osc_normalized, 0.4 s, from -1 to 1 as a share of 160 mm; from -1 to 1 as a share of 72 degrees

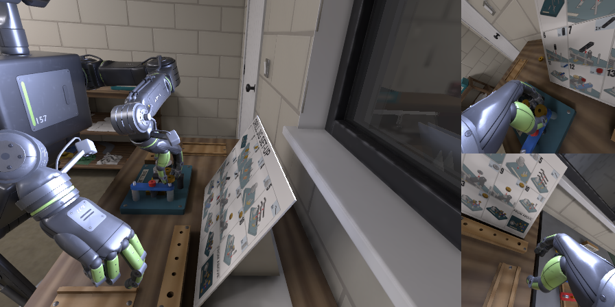R 504 -342 122, -1 0 -100, 100 0 -1, 50, tips 15 14 124, 24 79 125, 6 79 125, -10 41 66, -21 39 59. L 448 -9 101, -2 0 -100, -25 -97 0, 22, tips 15 -27 124, 24 -64 125, 6 -66 125, -10 -43 55, -22 -42 51. Base. Camera 730 -585 478, -17 89 -43, 98 21 6

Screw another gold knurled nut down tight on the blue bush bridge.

[0.000, 0.000, 0.000, 0.000, 0.000, 0.000, -0.05, 0.000, 0.000, 0.000, 0.000, 0.000, 0.000, 0.000, 0.000, 0.000, 0.000, 0.000, 0.000, 0.000, 0.000, 0.000, 0.001, 0.001, -0.036, 0.000, 0.000, 0.000, 0.85, 0.000, 0.000, 0.000, 0.000, 0.000, 0.000, 0.000, 0.000, 0.000, 0.000, 0.000, 0.000, 0.000, 0.000, 0.000, 0.000, 0.000, 0.000]
